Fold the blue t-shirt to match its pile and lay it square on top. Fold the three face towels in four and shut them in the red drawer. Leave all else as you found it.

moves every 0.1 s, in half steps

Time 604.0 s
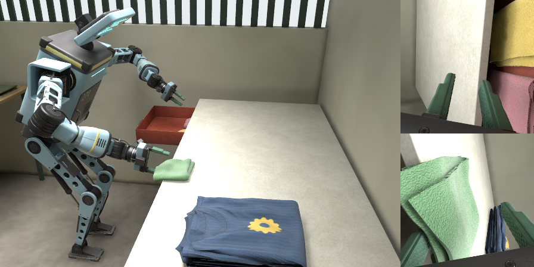C524 R465674565596524486524403497086e361614538 L476667739580550466454587520033e392613817

hold
hold
hold
R500504500500500500460
R498508502500500500460
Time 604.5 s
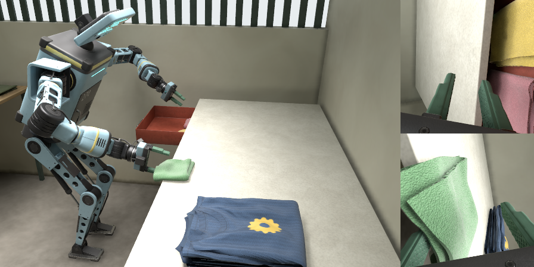C524 R465675565596524486524403497079e361614538 L476667739580550466454587520033e392613817

R498512500500500500460
R496516501500500500460
R496518501500500500460
R496520501500500500460
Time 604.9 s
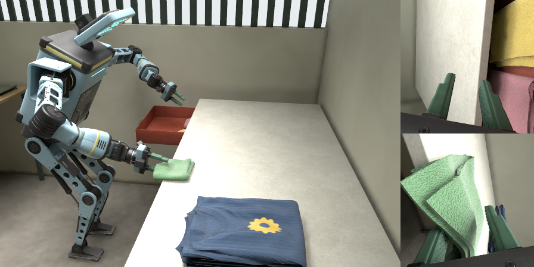C524 R464678565596524486524403497041e362615538 L476667739580550466454587520033e392613817

R496518501500500500460
R496518502e510502503
R498514500
R500510500
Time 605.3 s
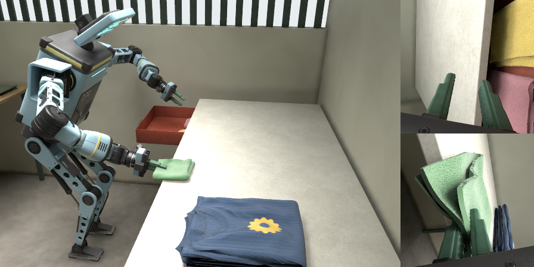C524 R463681565596524486524403497010e364616539 L476667739580550466454587520033e392613817

R498506500
hold
hold
hold
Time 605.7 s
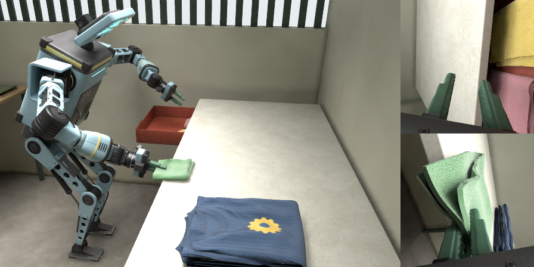C524 R463682565596524486524403497010e364616539 L476666739580550466454587520033e392613817

R501492504500500502500
R499480510
R502476514500500502500
R502480516500500502500
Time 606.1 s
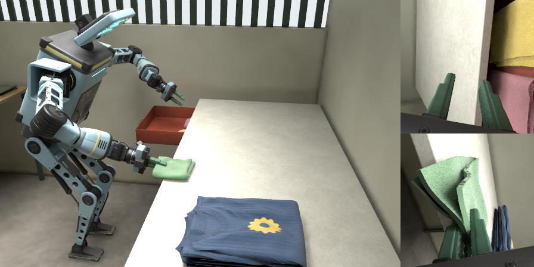C524 R463678567596526486525403496010e363615538 L476667739580550466454587520033e392613817

R504486520500502502500
R505490524500504500500
R506492531500504500500
R507494539500504500500
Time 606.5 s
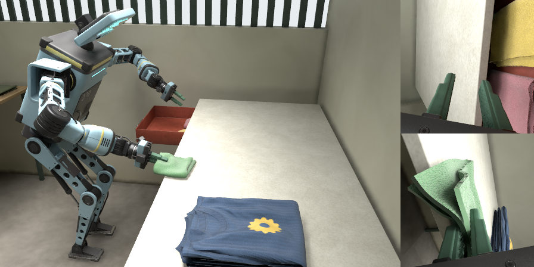C524 R464676572595527484526404495010e366615539 L476667739580550466454587520033e392613817

R508496545500504500500e540502515
R509498551500506502500
R511496553500506502500
R511498555500506500500
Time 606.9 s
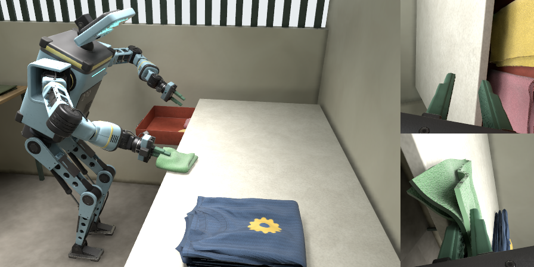C524 R466675584594528480527404494010e375616543 L476667739580550466454587520033e392613817

R509500557500506500500
R510500559500506500500e553514534
R510500563500504500500e553512536
R512498563500506500500e554516542
